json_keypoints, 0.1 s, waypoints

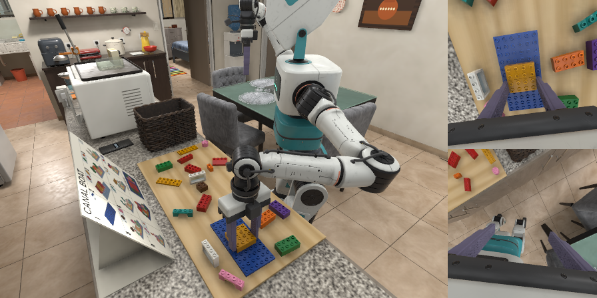R 274 -133 333, 0 0 -100, 0 -100 0, 128. L 273 577 36, 1 1 -100, -81 -58 -1, 63. Base. Camera 275 1017 601, 9 -85 -52, -100 -8 -3
{"right": {"points": [273.4, -133.3, 453.2, 273.6, -58.9, 333.4, 273.6, -206.9, 332.9]}, "left": {"points": [272.4, 575.7, 156.1, 239.6, 553.1, 35.7, 306.7, 601.1, 36.6]}, "base": [0.0, 0.0, 0.000]}

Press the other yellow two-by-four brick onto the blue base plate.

{"right": {"points": [275.3, -130.8, 453.1, 275.3, -56.6, 333.2, 275.3, -204.6, 333.0]}, "left": {"points": [272.3, 576.7, 146.4, 242.9, 555.9, 26.3, 301.7, 598.8, 26.6]}, "base": [-0.1, 0.0, 0.000]}
